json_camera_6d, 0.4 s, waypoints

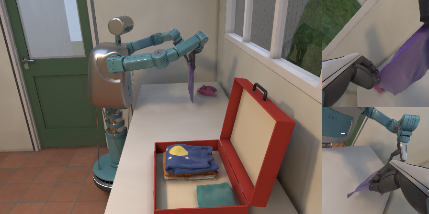R 211 -272 1763, 5 92 38, -26 -36 90, 0, tips 15 39 126, 23 49 125, 5 51 126. L 210 -342 1971, 5 92 38, -100 4 2, 2, tips 15 -41 122, 21 -58 125, 5 -59 125. Base. Camera 749, -5 -92 -38
{"right": {"position": [0.211, -0.272, 1.763], "rotation": [-0.965, 0.138, -0.222, -0.258, -0.355, 0.898], "gripper": 0.000, "thumb": [0.015, 0.039, 0.126], "index": [0.023, 0.049, 0.125], "middle": [0.005, 0.051, 0.126]}, "left": {"position": [0.210, -0.342, 1.971], "rotation": [0.002, 0.380, -0.925, -0.999, 0.045, 0.017], "gripper": 0.002, "thumb": [0.015, -0.041, 0.122], "index": [0.021, -0.058, 0.125], "middle": [0.005, -0.059, 0.125]}, "base": [0.000, 0.000, 0.000]}

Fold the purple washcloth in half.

{"right": {"position": [0.209, -0.264, 1.767], "rotation": [-0.966, 0.137, -0.219, -0.254, -0.354, 0.900], "gripper": 0.000, "thumb": [0.018, 0.067, 0.114], "index": [0.019, 0.033, 0.118], "middle": [0.005, 0.043, 0.121]}, "left": {"position": [0.209, -0.334, 1.977], "rotation": [0.001, 0.381, -0.924, -0.999, 0.044, 0.017], "gripper": 0.000, "thumb": [0.018, -0.057, 0.115], "index": [0.020, -0.044, 0.119], "middle": [0.005, -0.051, 0.122]}, "base": [0.000, 0.000, 0.000]}
